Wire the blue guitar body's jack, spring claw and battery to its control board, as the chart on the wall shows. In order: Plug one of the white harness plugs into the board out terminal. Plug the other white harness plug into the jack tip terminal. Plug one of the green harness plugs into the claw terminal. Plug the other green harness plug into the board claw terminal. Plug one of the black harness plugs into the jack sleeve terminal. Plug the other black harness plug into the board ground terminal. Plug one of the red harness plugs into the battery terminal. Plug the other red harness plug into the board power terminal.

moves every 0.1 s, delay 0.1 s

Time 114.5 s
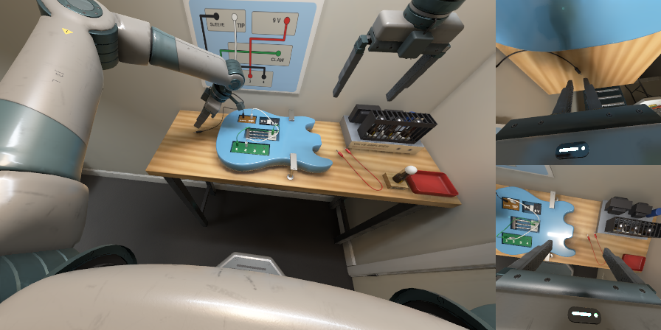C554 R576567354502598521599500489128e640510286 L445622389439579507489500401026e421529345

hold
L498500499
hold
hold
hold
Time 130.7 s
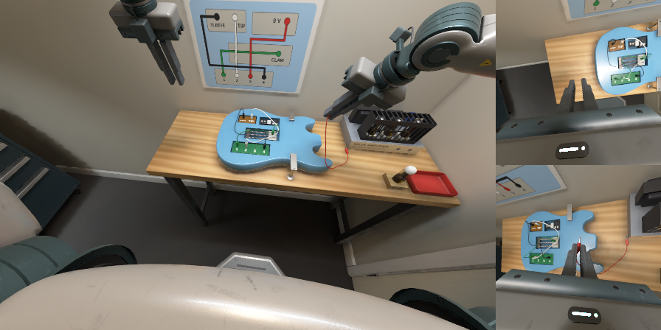C554 R556584358475586544586541470008e646527287 L446567371502598520599500489017e373507312

R431476492501524521500e470485534
R430479493500524522500
R429480494500524523500
R429483496500524525500
R429486498500524527500e454504544
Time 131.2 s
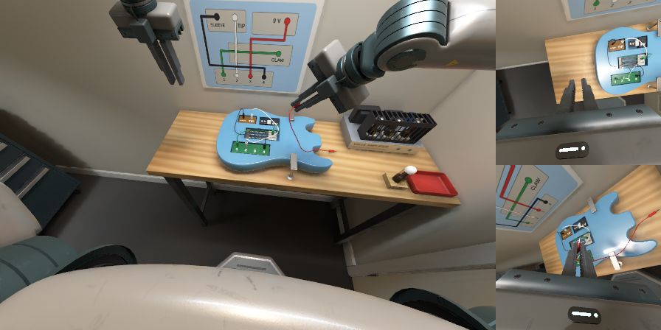C554 R528575356467577555555562445008e631522303 L446567371502598520599500489017e373507312

R432489502499524529500e453511543
R436492507498524531500
R445496514497523532500
R455500522497522533500
R469505531497521534500
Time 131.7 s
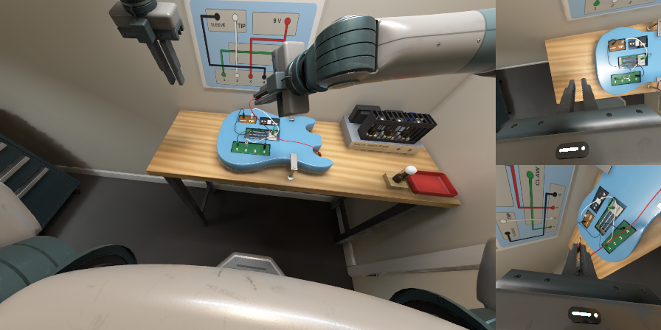C554 R501572359459564565505573432008e613530319 L446567371502598520599500489017e373507312

R482509540496520534500e492564513
R497513548496519534500e505568503
R509516555495518534500e514571494 Le501499500
R521520556495516534500e520573485
R530523555495515534500e525574477
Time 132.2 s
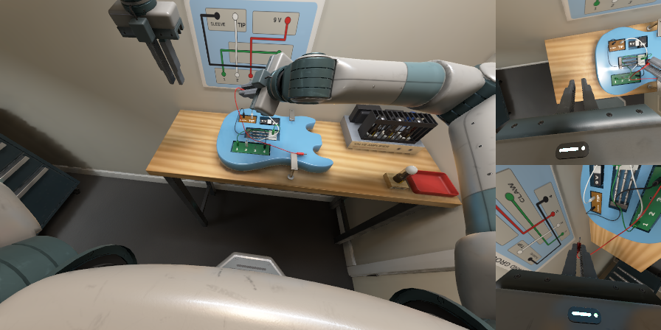C554 R496576377452547574453557433008e614557321 L446567371502598520599500489017e373506311

R538527549495514534500e526575470
R544530542495513535500e526575463
R547534529494512536500e527576455
R548536515494510535500e524577448
R548540499496507527500e520575442
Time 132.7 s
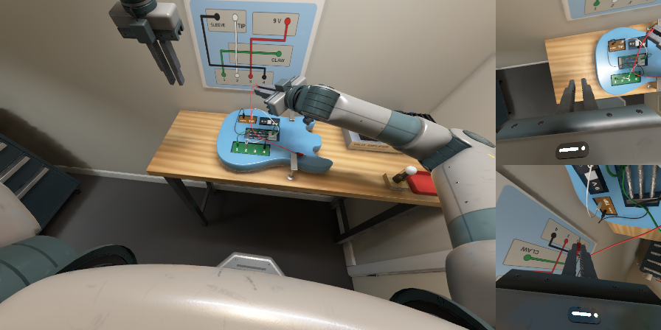C554 R511589395447529579422518441008e624588306 L446567371502598520599500489017e373507311

R545543489498504517500e516570440
R536542487e508557449
R525537490e501544461
R513527495500501501500e496531476
R506518498e494521486
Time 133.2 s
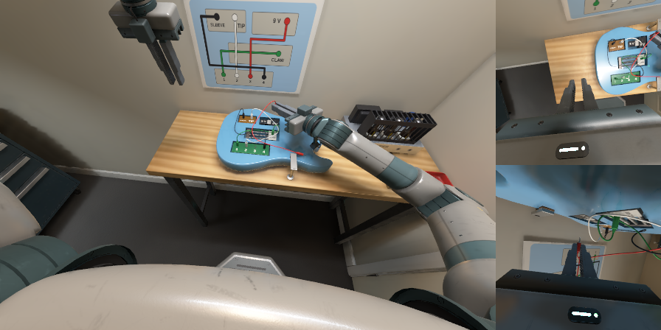C554 R526605393445521581417500444008e628610286 L446567371502598520599500489017e373507312

R502509499e493514493
R500504499e494510496
hold
hold
hold
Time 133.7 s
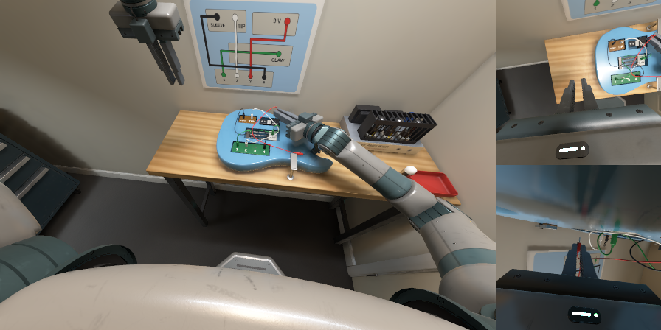C554 R527609393446521581417500445008e626614284 L446567371502598520599500489017e373507312

hold
hold
hold
R501498499
hold
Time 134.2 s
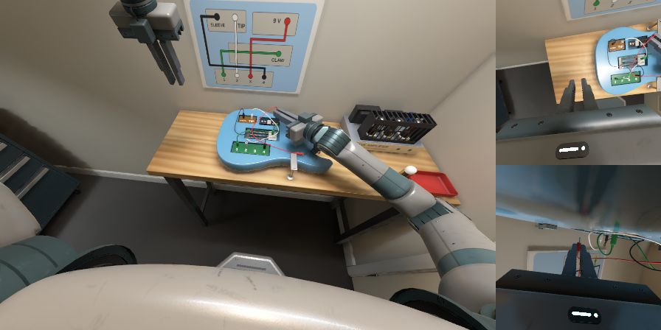C554 R527609393446521581417500445008e626614284 L446567371502598520599500489017e373507312

hold
hold
hold
hold
hold
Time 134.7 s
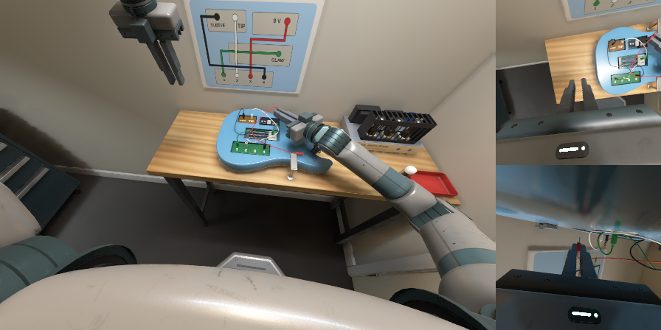C554 R527609393446521581417500445008e627614284 L446567371502598520599500489017e373507312

hold
hold
R500505500499500500500
R500510502498500499500e495506500
R500513502e493509499
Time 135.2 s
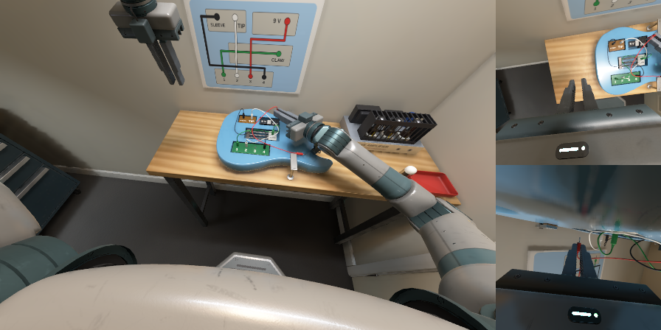C554 R527610393446522581417500445008e626615284 L446567371502598520599500489017e373507312

R500512501e492511497
R500511499e492511495
R500509499e492511495
Re494508497
R500503499
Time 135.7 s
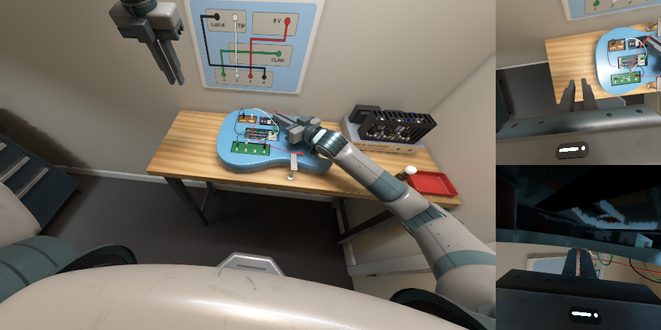C554 R527615394446523581417500445008e623619282 L446567371502598520599500489017e373507312

hold
hold
R500506499e497504499
R500511499e494508496
R500515499e492512494
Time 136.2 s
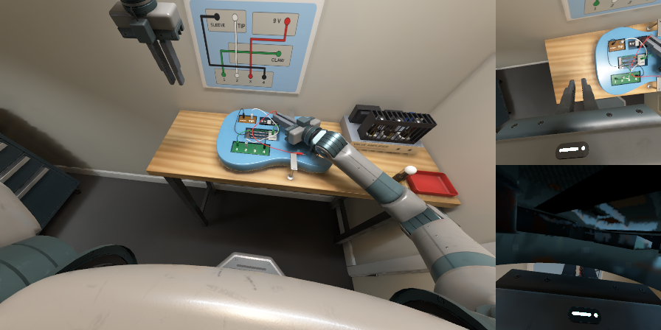C554 R527616394446523581417500445008e623621281 L446567371502598520599500489017e373507312

R500516499e491512493
R500516500498500499500e493509496
hold
hold
hold
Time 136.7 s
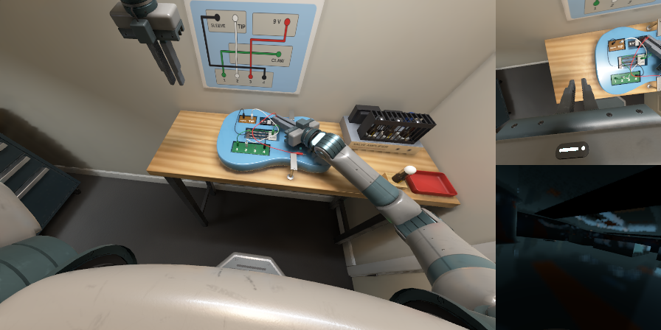C554 R527618394446523581417500444008e621623281 L446567371502598520599500489017e373507313

hold
R500504500e494507498
R500497500e491510497
R500496500
hold
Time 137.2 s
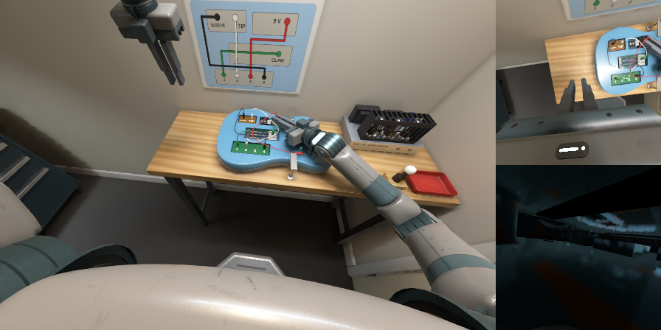C554 R527618394446524581417500444008e620625280 L446567371502598520599500489017e373507312

hold
hold
hold
hold
R500496500501500500510 L509501496499512497509
